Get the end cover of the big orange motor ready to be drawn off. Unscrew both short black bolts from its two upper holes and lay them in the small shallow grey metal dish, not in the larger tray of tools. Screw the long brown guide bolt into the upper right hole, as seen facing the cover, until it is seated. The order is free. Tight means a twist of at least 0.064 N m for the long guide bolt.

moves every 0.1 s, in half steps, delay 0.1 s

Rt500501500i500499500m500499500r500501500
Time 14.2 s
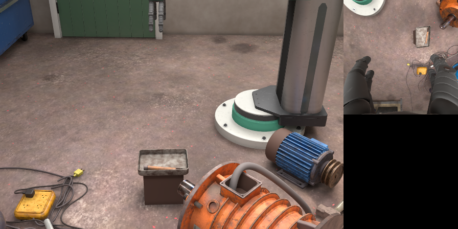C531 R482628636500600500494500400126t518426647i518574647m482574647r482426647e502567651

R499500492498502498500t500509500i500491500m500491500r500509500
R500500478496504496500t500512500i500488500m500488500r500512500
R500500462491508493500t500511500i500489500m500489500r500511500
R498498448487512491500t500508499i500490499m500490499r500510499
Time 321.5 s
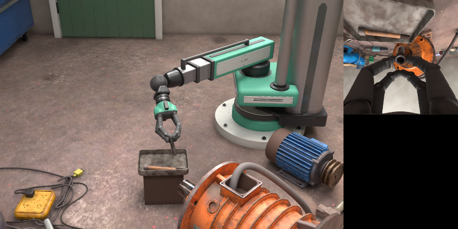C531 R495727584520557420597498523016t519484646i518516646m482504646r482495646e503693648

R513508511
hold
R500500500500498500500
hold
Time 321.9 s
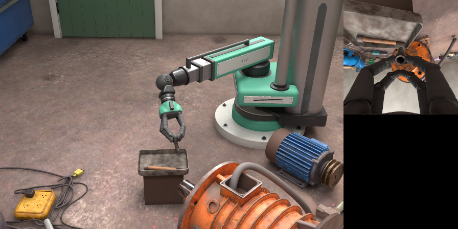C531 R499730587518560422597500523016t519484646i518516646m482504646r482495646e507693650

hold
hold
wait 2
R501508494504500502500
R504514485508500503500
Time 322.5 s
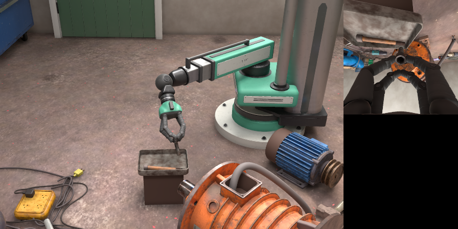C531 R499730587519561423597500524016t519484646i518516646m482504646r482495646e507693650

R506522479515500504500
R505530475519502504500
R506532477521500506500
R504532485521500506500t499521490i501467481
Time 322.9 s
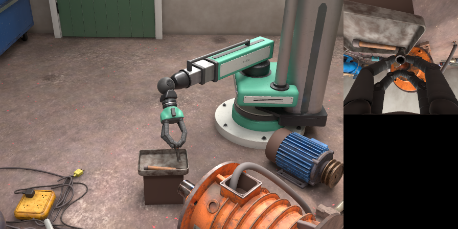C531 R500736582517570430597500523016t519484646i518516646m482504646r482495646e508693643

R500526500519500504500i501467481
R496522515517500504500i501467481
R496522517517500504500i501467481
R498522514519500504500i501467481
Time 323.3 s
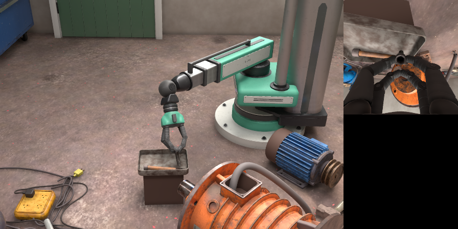C531 R499741583514579441597500523015t518484646i518516646m482504646r482495646e509693637

R497524510521500506500i501467481
R497524508523500506500i501467481
R498522504523500506500
R500520502523500506500
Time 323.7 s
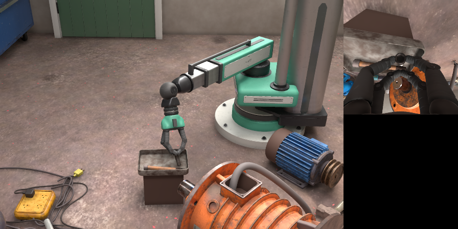C531 R499747586511588454597500523015t518484646i518516645m482504646r482495646e510693633

R500520500523500506500
R500518498525500505500
R502516498523500506500
R500512498517500506500t500517493i501475487m500474485r500526485
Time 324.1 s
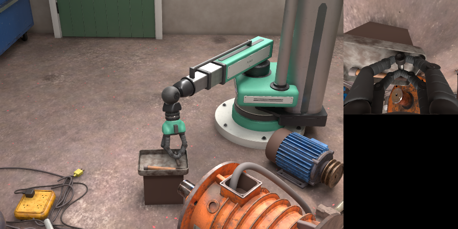C531 R499751586507595470597500523015t518484646i518515645m482504645r482495646e511693624

R500508498510500503500t500506498i500491497m500491497r500510496
Rt500500499i500501500m500501501r500500501
R500508500t500499499i500503501m500503502r500499501
Rt500499499i500504501m500505503r500499500
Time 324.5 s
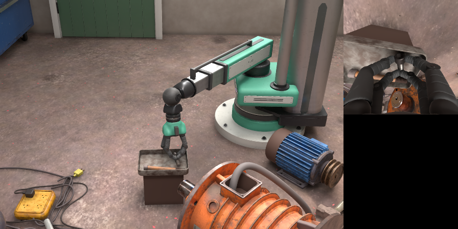C531 R499752586506596474597500523019t518480647i518515645m482502643r482490647e512692621

Rt500499499i500505501m500509504r500499499
Rt500495499i500507500m500524505r500489499
Rt500494499i500504500m500528505
Rt500495500m500532506
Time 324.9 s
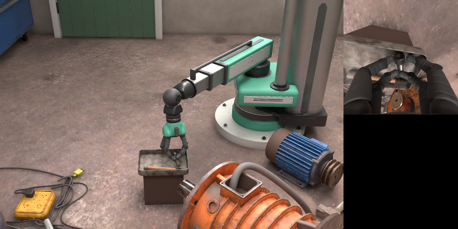C531 R499752586506597475597500523029t518476646i518521646m482505641r482485646e512693620

Rt500501501m500528505r500495500
Rt500504501i500500501m500503501
Rm500498500
Rm500496500
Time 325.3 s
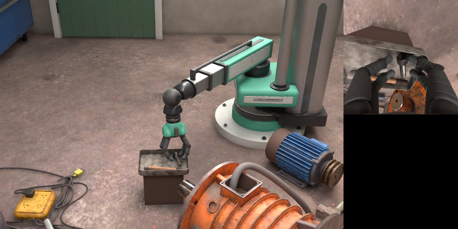C531 R499752586506597476597500523031t518476647i518523646m482528647r482478646e512693620

Rm500496500
hold
Rm500497500
hold
Rm500499500
hold
R500500500
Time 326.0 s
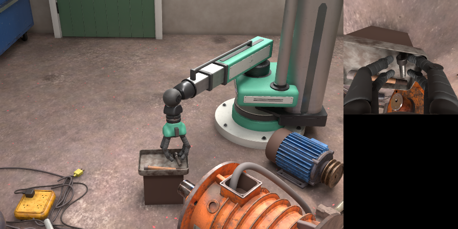C531 R499752586506597476597500523029t518477647i518522647m482522647r482478646e512693620

R500496500492504497500
R500490502481508492500
R500480504470514487500
R498468504464518484500
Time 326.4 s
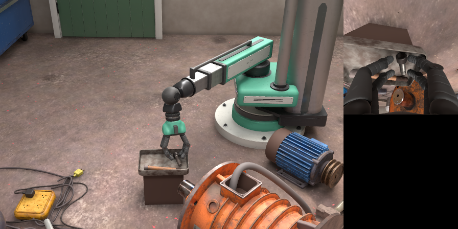C531 R499751586508594466598498519029t518477647i518522647m482522647r482478646e511693624

R498458502462518480500
R496454500463522476500
R496464500478544466500
R498478500493564453500
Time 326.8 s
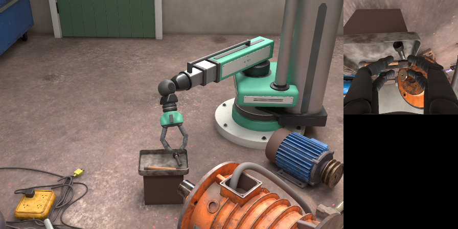C531 R498741586514579441599485503029t518477647i518522647m482522647r482478646e509693638

R500484498500570444500
R498486496502570441500t500503500i500497500m500497500r500502500
R498488496502570441500t500505498i500492497m500493498r500506498
R498488498502570441500t500502500i500498500m500498500r500502500
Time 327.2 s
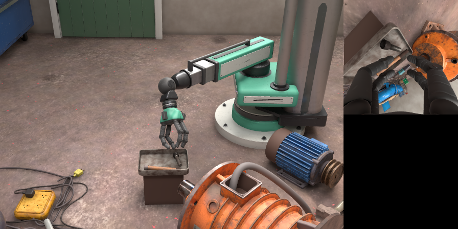C531 R498738585513573433572447456027t518479647i518521647m482521647r482478646e509693642

R498488498501568439500t500505499i500492498m500493498r500507498
R495488494501568437500t500499501i500502501m500502501r500499501
R495490494501566436500
R495490494501566436500i500504501
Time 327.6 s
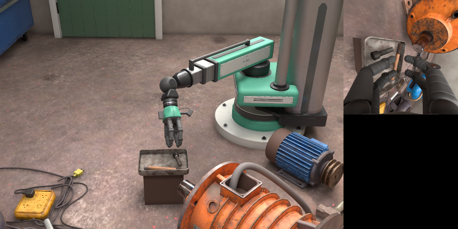C531 R497735584509569428511427432018t518482646i518516646m482517646r482483646e510693645

R493492495503566435500
R493492493503566433500
R493490491501564436500
R495492491501564436500
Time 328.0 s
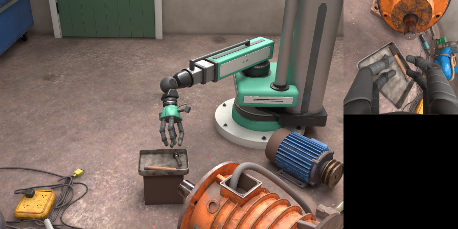C531 R496733583506565425444440444023t518480647i518519646m482520647r482481646e511693645

R493494491501564434500
R491496491498562432500
R491496489498562432500
R490496487500562432500
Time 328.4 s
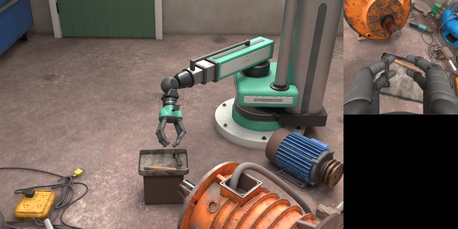C531 R494732581502563422404480482023t518480647i518519647m482520647r482481646e512693645

R490496485501562434500
R488498483499564434500
R486502483498564432500
R486502483498562432500
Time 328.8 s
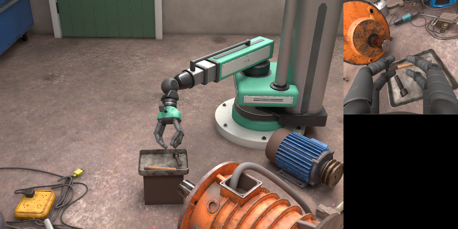C531 R491731577497563422409531529023t518480647i518519647m482520647r482481646e512693642

R486504481499562434500
R484506480499564434500
R481506476499564434500
R481508476497562436500
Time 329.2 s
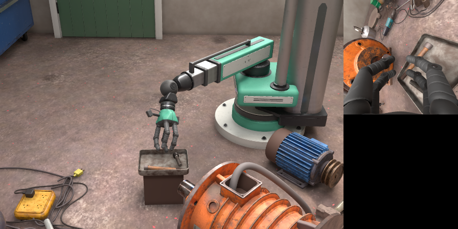C531 R487732573492565424458567561023t518480647i518519647m482520647r482481646e511693637

R484508480498552448500
R488506485500538464500
R493502493500520480500
hold
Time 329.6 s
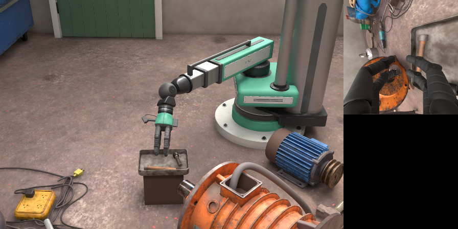C531 R484734569489567426505575566023t518480647i518519647m482520647r482481646e509693632

hold
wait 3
R500510500508500499500
R500524498516500498500
R500536498526500497500
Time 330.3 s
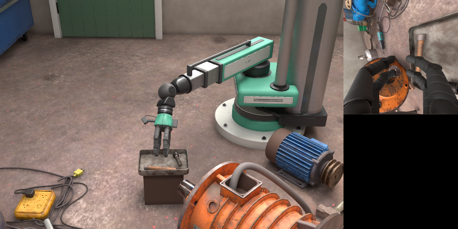C531 R484736569490569429507572569023t518480647i518519647m482520647r482481646e508693631

R502542498534500496500
R502542498536502496500
R500540498536502498500
R500536498534500496500
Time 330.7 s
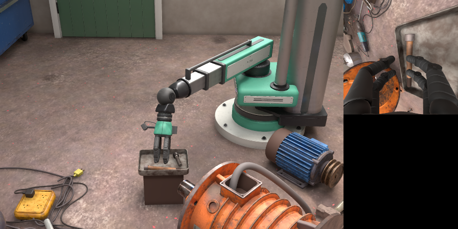C531 R484745569492585448510553584023t518480647i518519647m482520647r482481646e507692621

R498530498532500496500
R500522502526500497500
R500514504520500498500
R501512506518500498500
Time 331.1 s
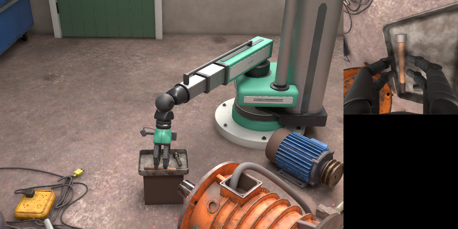C531 R484751570494594467511533594023t518480647i518519647m482520647r482482646e504693610

R501510506518500498500r500497501
R501508506518500498500
R501508508518500498500r500496502
R501510508522500498500
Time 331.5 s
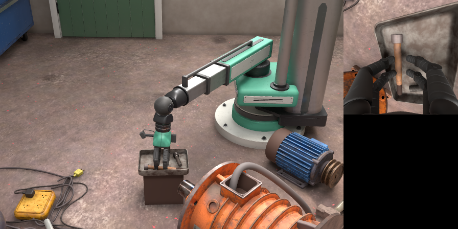C531 R484753572495598480511520597023t518480647i518519647m482520647r482482646e503693604

R503508508526500499500r500496502
R502508504526500499500
R500504502520500498500t500504500i500497501m500499501r500502501
R500502500512500499500t500505500i500501501m500498502r500505500
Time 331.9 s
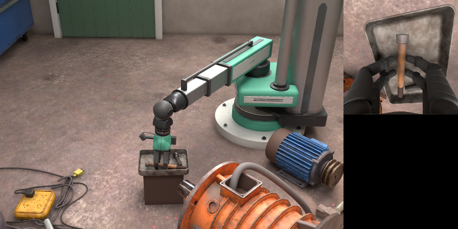C531 R485754574497600497511504599022t518480647i518518646m482517645r482482647e502693597

Rt500505500m500497501
Rt500505500m500496501r500505500
Rt500505500m500496500r500505500
Rt500505500m500496500
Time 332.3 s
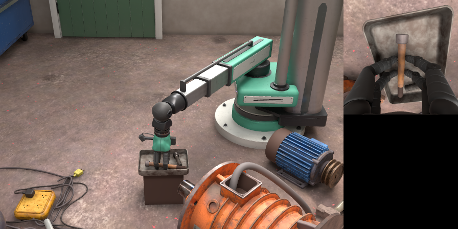C531 R485754574498600500512500599015t518487647i518518647m482515646r482485646e501693594

Rt500503500m500500501r500499500
Rt500508496i500486495m500487495r500512495
Rt500517491i500474488m500475488r500524488
Rt500523487i500465481m500466481r500533481
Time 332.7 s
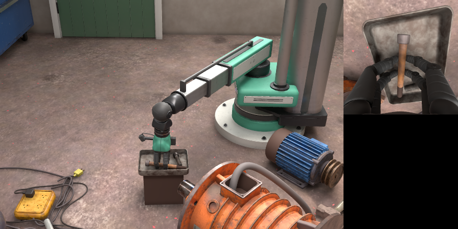C531 R485754574498600501511500599011t518490646i518517646m482514646r482487645e501693594

Ri500467482
Rm500468482r500531482
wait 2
R500496500
R500482500e502482502
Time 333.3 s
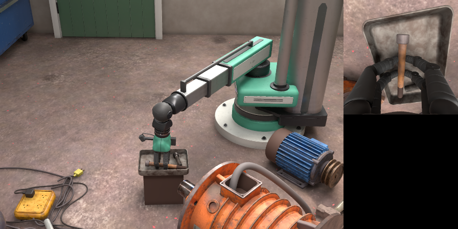C531 R485754574498600501511500599009t518490646i518515646m482513645r482488645e501693594

R500464500e502466502
R500454500e502456502
R500450500e500456502
R500458500e500460500
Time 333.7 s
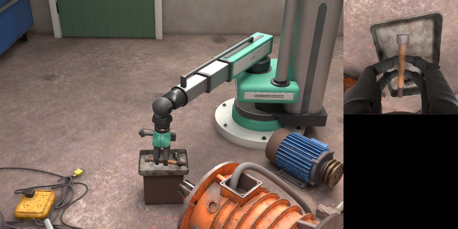C531 R485748574497600500511500599009t518490646i518515646m482513645r482488645e502686594

R500474500e500476500
Re500494500
hold
hold
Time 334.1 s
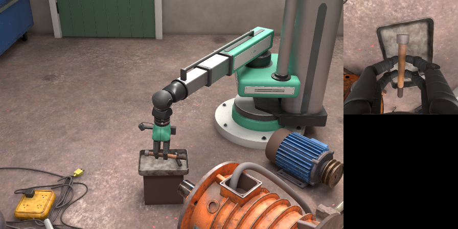C531 R485742574497600500511500599009t518490646i518515646m482513645r482488645e502680594

hold
R498500498500488502500
R493500495499476506500
R491498491499466510500
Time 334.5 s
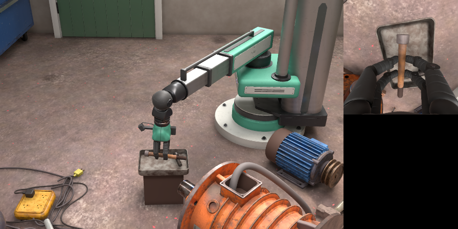C531 R484742574497600500508500600009t518490646i518515646m482513645r482488645e502680594

R487498489502454514500
R482496486504442518500
R482494482504432520500
R482492482506428521500
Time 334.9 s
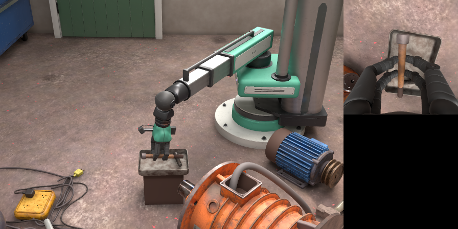C531 R481741572487599499474498596009t518490646i518515646m482513645r482488645e504680593

R482490482509428523500
R484488480513428525500
R484488480515428525500
R484486480517430524500
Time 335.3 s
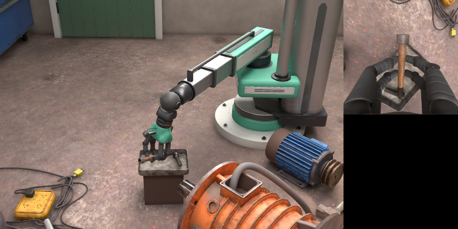C531 R477739567471596494429483568009t518490646i518515646m482513645r482488645e509680591

R486484479519430526500
R488484479521432526500
R488482479523432528500
R489480477525432529500
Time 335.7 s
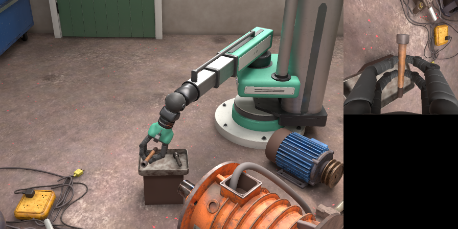C531 R473736562458590488410461519009t518490646i518515646m482513645r482488645e513680590

R491480477527436529500
R491480477529436529500
R493478477530436531500
R495476476532438533500
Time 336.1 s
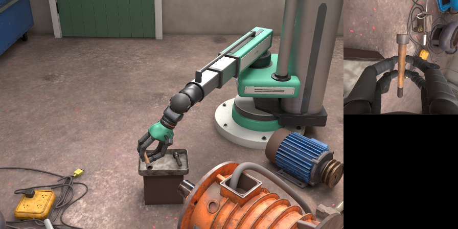C531 R470731557446583482425444466009t518490646i518515646m482513645r482488645e517680589

R495476476534440532500
R497476476536442534500
R499474476536442534500
R501474474536442536500
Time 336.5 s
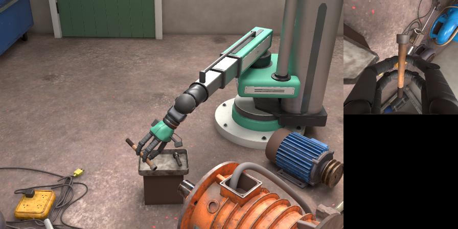C531 R469726552437574475465445424009t518490646i518515646m482513645r482488645e521680588

R503474473538444536500
R505472475538448538500
R507472475541448540500
R507472475541450542500
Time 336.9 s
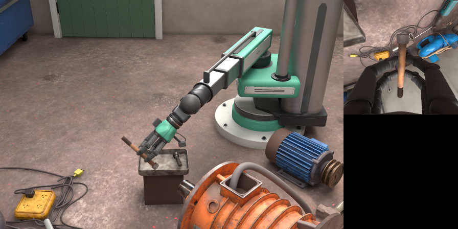C531 R469720545430564467515468407009t518490646i518515646m482513645r482488645e524680588

R509472473541452542500
R513470472543452541500
R513470474543454543500
R513470474543456545500
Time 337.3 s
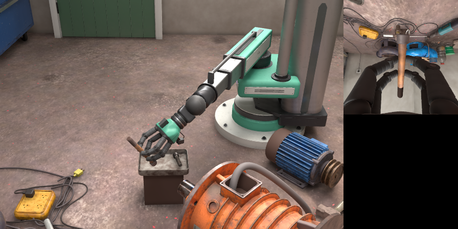C531 R471713539426553458553509416009t518490646i518515646m482513645r482488645e528681587

R517472474543456545500
R519470474543458545500
R521470473544460547500
R521470473544462549500
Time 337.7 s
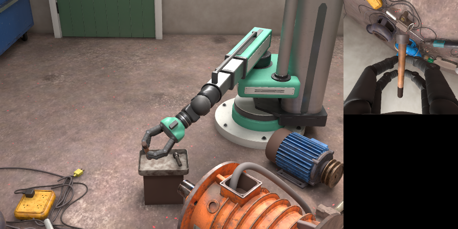C531 R475707533425542449566554447009t518490646i518515646m482513645r482488645e532681586

R523472473544462551500
R525472475544464551500
R527474475542466552500
R526476477537472546500
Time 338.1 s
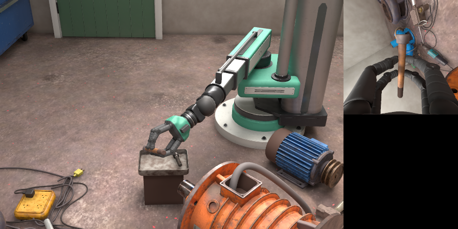C531 R480701527426532441547588489009t518490646i518515646m482513645r482488645e536681586

R520480484529478539500
R515486488521482528500
R511490491516488520500
R506494495507494511500
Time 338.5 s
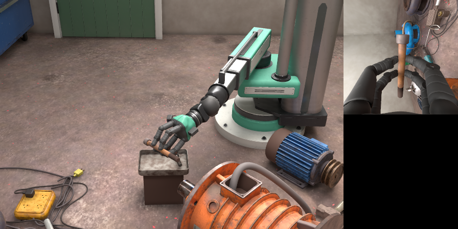C531 R485696523429525434518597517009t518490646i518515646m482513645r482488645e539681586

hold
hold
hold
R500502500
R500512500e500512500
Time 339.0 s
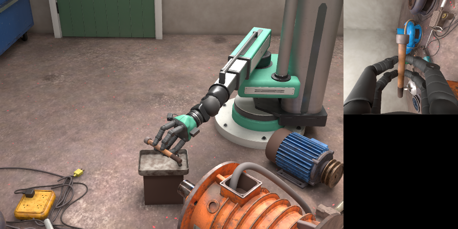C531 R485696522430524433513597521009t518490646i518515646m482513645r482488645e539681586

R500528500e502528500
R500542500e500540500
R500550500e500544498
R500556500e500544498
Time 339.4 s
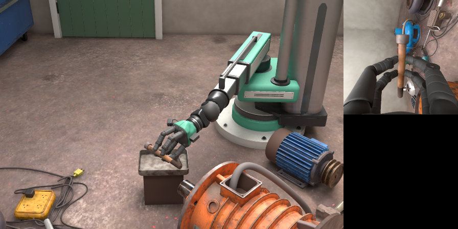C531 R485702522430524433513597521009t518490646i518515646m482513645r482488645e539686586

R500554500e500544498
R500550500e500542500
R500548500e500542500
R500548500e500542500
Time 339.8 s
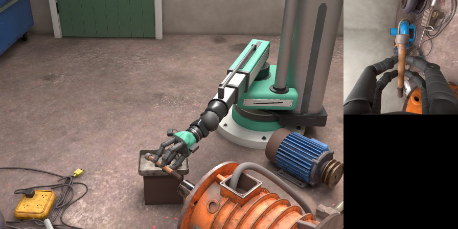C531 R485713522430526433514596522009t518490646i518515646m482513645r482488645e539696586

R500548502e500542500
R500546502e500542500
R500546500e500542500
R500538500e502542500
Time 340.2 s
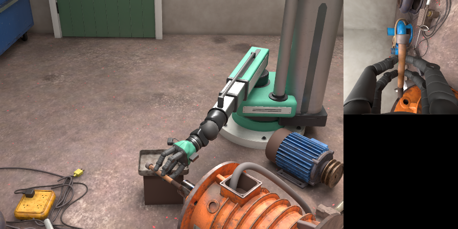C531 R485723522430525433514597522009t518490646i518515646m482513645r482488645e539706586

R500526500498500502500e502534500
Re502514500
hold
hold
